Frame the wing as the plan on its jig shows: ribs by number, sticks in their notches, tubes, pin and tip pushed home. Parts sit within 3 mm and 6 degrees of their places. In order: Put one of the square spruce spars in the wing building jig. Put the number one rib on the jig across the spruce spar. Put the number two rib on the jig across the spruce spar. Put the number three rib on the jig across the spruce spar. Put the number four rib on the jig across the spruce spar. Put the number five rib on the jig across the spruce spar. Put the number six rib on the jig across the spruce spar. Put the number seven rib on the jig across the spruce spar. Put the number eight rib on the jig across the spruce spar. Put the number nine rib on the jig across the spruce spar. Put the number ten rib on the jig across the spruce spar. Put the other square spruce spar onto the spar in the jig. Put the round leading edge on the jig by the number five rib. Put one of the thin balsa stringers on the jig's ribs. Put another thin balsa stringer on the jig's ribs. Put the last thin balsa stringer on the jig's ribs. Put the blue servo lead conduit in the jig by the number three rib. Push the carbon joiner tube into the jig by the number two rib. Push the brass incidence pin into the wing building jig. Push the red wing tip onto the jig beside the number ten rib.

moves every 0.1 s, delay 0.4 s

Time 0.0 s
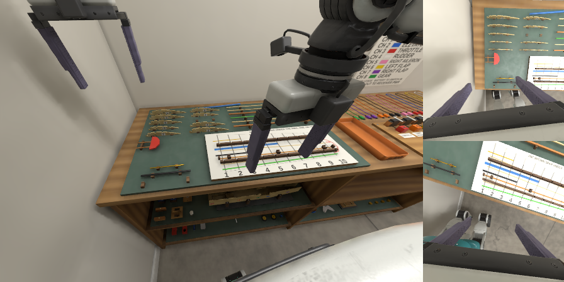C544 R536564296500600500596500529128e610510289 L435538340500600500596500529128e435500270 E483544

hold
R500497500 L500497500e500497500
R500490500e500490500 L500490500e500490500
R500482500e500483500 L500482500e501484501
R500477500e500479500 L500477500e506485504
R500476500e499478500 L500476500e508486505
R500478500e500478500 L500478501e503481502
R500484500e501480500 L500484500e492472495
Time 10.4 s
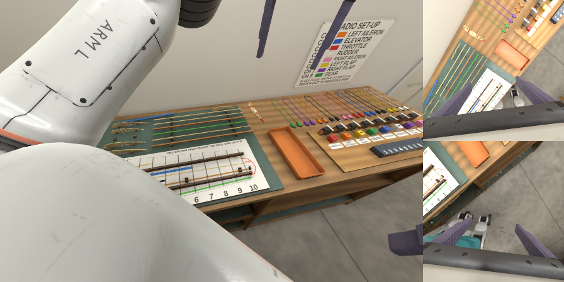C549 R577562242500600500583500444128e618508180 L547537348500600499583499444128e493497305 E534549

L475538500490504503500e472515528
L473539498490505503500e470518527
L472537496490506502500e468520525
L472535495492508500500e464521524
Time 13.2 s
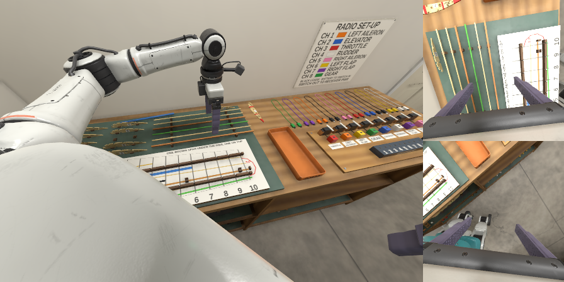C549 R577562242500600500583500444128e618508180 L499598355500600500520500402107e429538332 E534549

L499508500
L499503500
L500501500
hold
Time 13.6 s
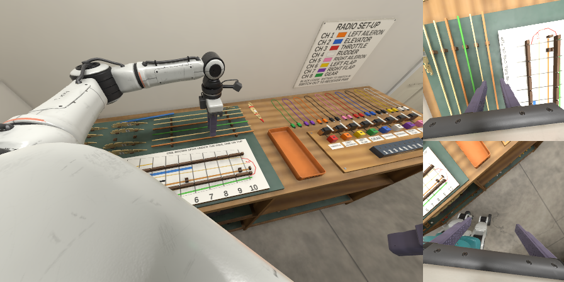C549 R577562242500600500583500444128e618508180 L499610355500600500520500402028e428543332 E534549

hold
hold
hold
L500509500
L500518500499499501500
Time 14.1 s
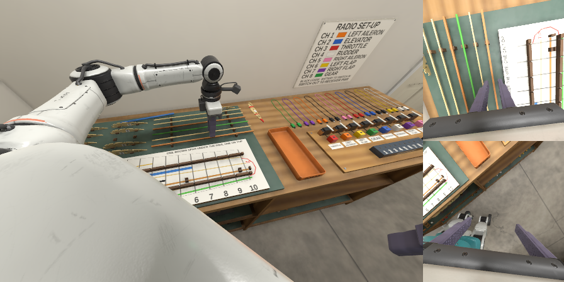C549 R577562242500600500583500444128e618508180 L499611355500600500520500402026e427544331 E534549

L500519501
L501514501e501502500
L501509500
hold
L500501500
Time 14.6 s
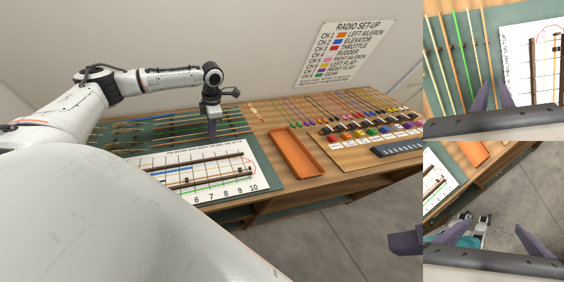C549 R577562242500600500583500444128e618508180 L499616355499600499521500402026e428546331 E534549

L500501500500500500474
hold
hold
hold
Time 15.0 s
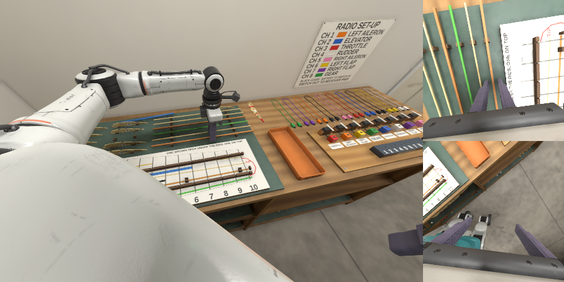C549 R577562242500600500583500444128e618508180 L499619356499600499521500402026e429546332 E534549

hold
hold
hold
hold
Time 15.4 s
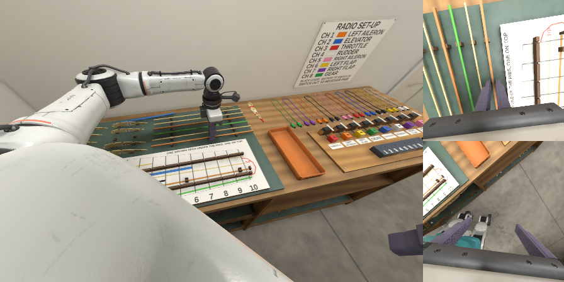C549 R577562242500600500583500444128e618508180 L499620356499600499521500402005e429547332 E534549

L499487499
L498476495
L494476480
L489482464
L487490455
L486496452
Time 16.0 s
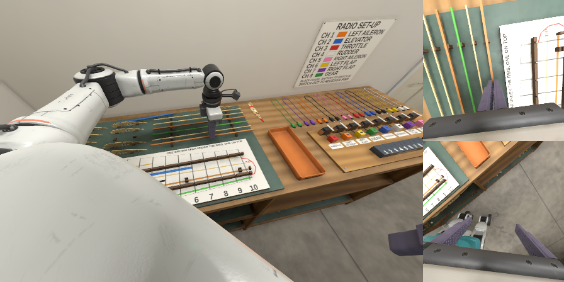C549 R577562242500600500583500444128e618508180 L499616355500600500521500402005e428546331 E534549

L486499451e483497494
L486500450e485497494
L486499450e488498495
L486500451
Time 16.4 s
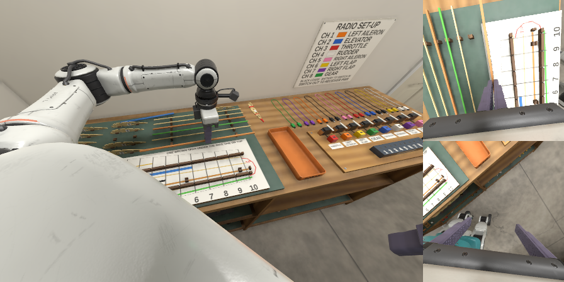C549 R577562242500600500583500444128e618508180 L495609339500600501521501402005e421543330 E534549

L487502457
L489506464
L494512478
L498516491
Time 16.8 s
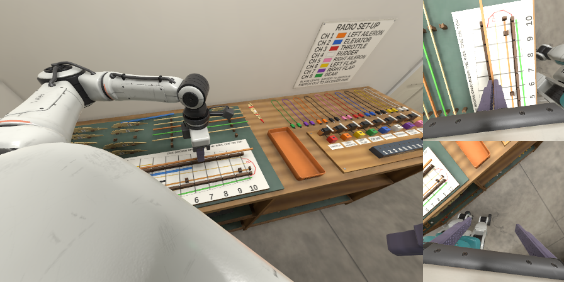C549 R577562242500600500583500444128e618508180 L488609318500600501521501402005e414543327 E534549

L500512498
L500506500
L500502500
hold
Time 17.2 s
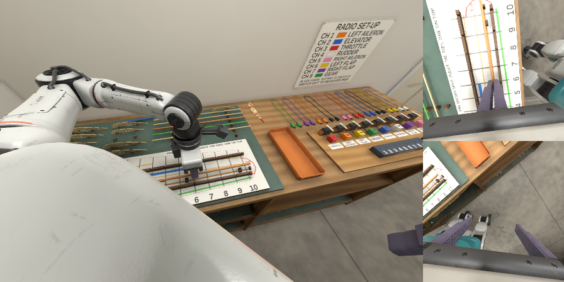C549 R577562242500600500583500444128e618508180 L484613305499600500521500402005e413544326 E534549

hold
hold
hold
L500501500
L500502500
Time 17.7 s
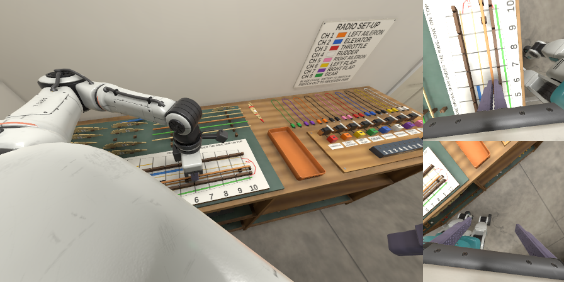C549 R577562242500600500583500444128e618508180 L484615305499600499521500402005e412546326 E534549

L500503500
L500503500
L500503500
L500503500
L500503500
L501502500
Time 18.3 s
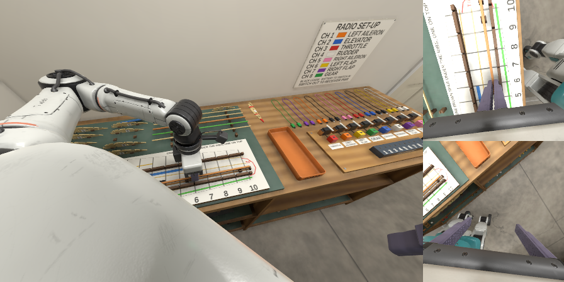C549 R577562242500600500583500444128e618508180 L484616305499600499521500402005e412546326 E534549

L500501500
hold
L500500500
hold
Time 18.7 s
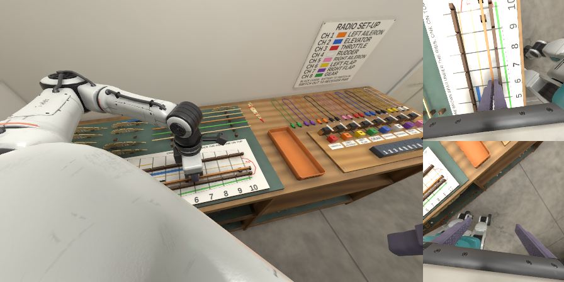C549 R577562242500600500583500444128e618508180 L484617305499600499521500402005e413547326 E534549

hold
L500501500
L500501500500500500510
L500501500500500500505
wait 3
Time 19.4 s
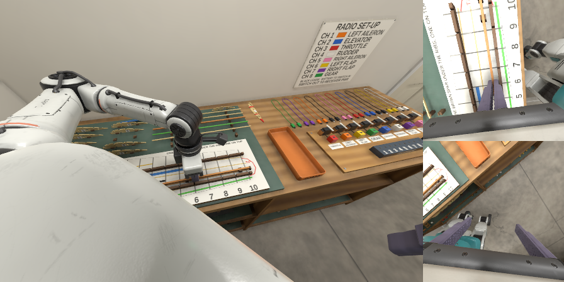C549 R577562242500600500583500444128e618508180 L484618305499600499521500402005e413547326 E534549

hold
hold
L500495500
L500490500500500500514
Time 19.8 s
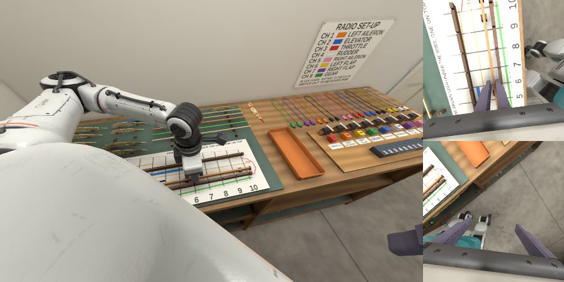C549 R577562242500600500583500444128e618508180 L484618305499600500521500402014e413547326 E534549

L498483501
L492479504500500501500
L476485511500500502500
L461495518499500503500
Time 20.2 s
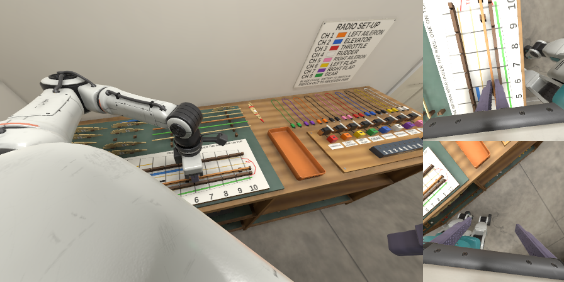C549 R577562242500600500583500444128e618508180 L484617304499600499521500402010e413547326 E534549

L453499521499500503500
L452500522500500503500
L452501522500500504500
L452501522499500504500
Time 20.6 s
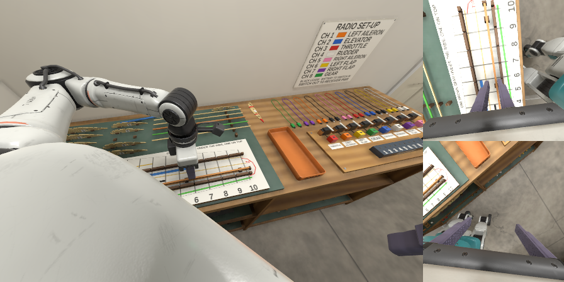C549 R577562242500600500583500444128e618508180 L479610307498600500521500402024e407543323 E534549

L452501522499500504500
L452501522500500504500
L452501522500500504500e482495473
L452500522500500504500
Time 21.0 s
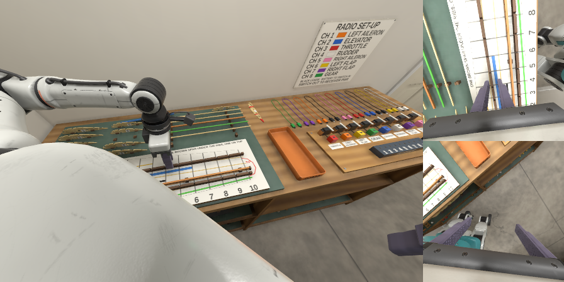C549 R577562242500600500583500444128e618508180 L458610317494600498521500402024e388538308 E534549

L452500522500501504500
L452501522500501504500
L452501522500500504500
L452501522499500504500
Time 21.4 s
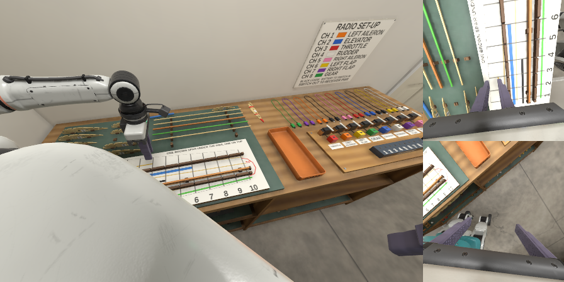C549 R577562242500600500583500444128e618508180 L437610326489599497521499402024e378534294 E534549

L452500522500500504500e498500494
L453500522500500504500e498500495
L452500522500500504500e499501498
L452501522500500504500
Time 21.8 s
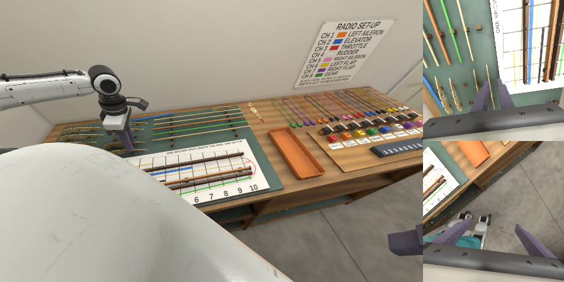C549 R577562242500600500583500444128e618508180 L416610336484599496520500402024e374531286 E534549

L453501522500500504500
L453501522500500504500
L453500523500500504500
L453500523500501504500
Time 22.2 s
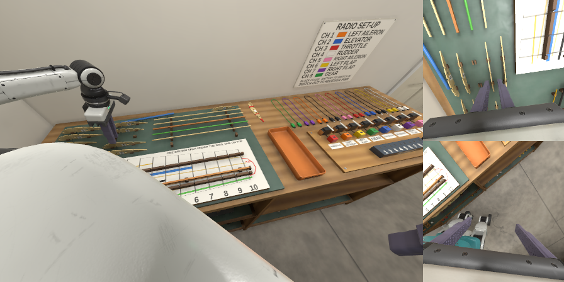C549 R577562242500600500583500444128e618508180 L394610346478598495521499402024e374531284 E534549

L453500523500501504500
L453501523500500504500
L457501521500500504500
L462500519
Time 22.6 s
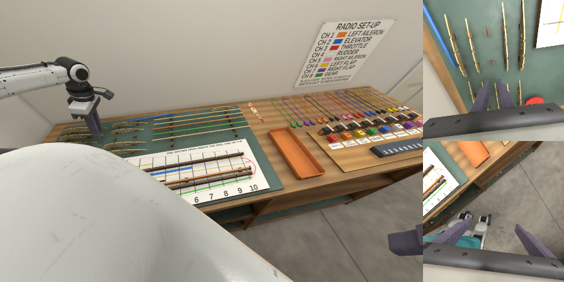C549 R577562242500600500583500444128e618508180 L373611355474596494521499402024e375531288 E534549

L471500515501500503500
L479500511
L488500508
L495501504500501501500
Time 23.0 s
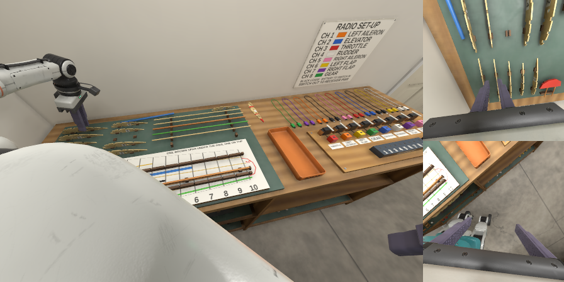C549 R577562242500600500583500444128e618508180 L352611365469595492521499402024e379534296 E534549

hold
L500500501
hold
hold
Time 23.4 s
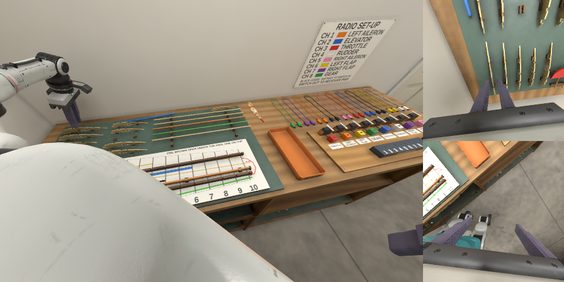C549 R577562242500600500583500444128e618508180 L342611369467594493521500402024e384536302 E534549

hold
L500510500
L500520500
L500522500
L500519500
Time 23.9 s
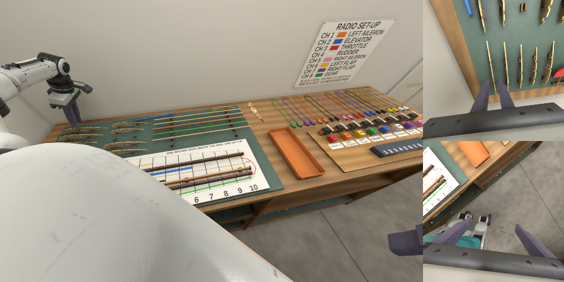C549 R577562242500600500583500444128e618508180 L342611370466594493520500402024e384537303 E534549

L500512500
L500505500
hold
hold
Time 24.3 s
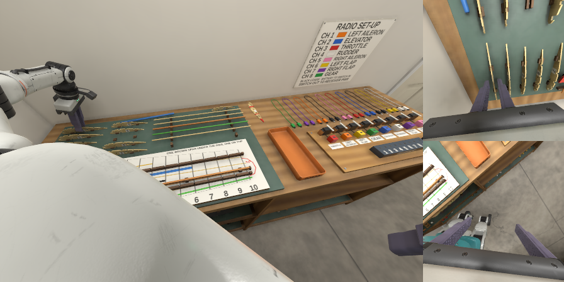C549 R577562242500600500583500444128e618508180 L342619370466594493520500402024e385538304 E534549

L500500500500500500476
hold
hold
hold
hold
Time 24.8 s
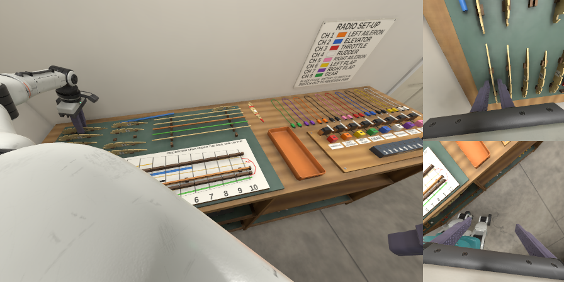C549 R577562242500600500583500444128e618508180 L342621370466594493520500402024e386539305 E534549

hold
L500487500
L501473499500499500500
L507467493500495500500
L515468485500491500500
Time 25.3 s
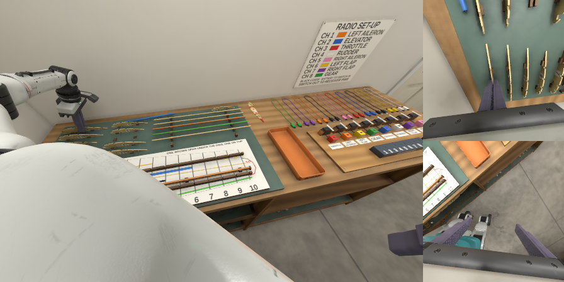C549 R577562242500600500583500444128e618508180 L342621370466594493520500402003e386539305 E534549

L522480478500487500500
L528493473500483500500e488495481
L531500471499482500500e490499483
L531501470499482499500
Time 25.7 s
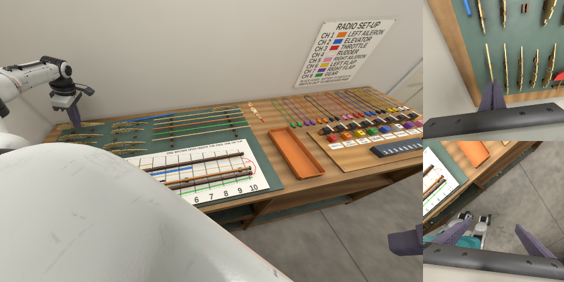C549 R577562242500600500583500444128e618508180 L343612369467594492523500403003e383536302 E534549

L531501470499481499500
L532501470499481499500
L532501471499482499500
L532500471499482499500
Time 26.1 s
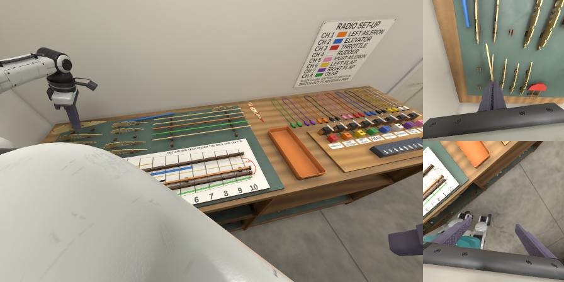C549 R577562242500600500583500444128e618508180 L354606358468594485544501410003e378533293 E534549

L532500471499481499500
L532501471499481499500
L532501471500481499500
L532500472500482499500e496501488
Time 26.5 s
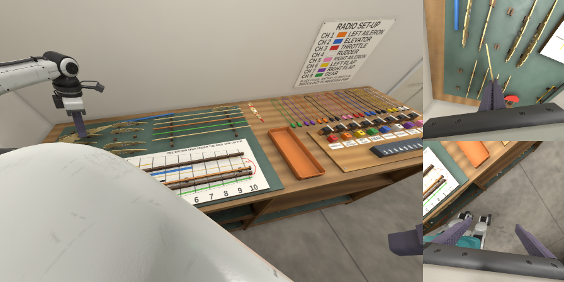C549 R577562242500600500583500444128e618508180 L368606345473594477567501426003e375532287 E534549

L532500472499482499500e496503488
L532500472499482499500
L532500472499482499500
L533500472499481499500
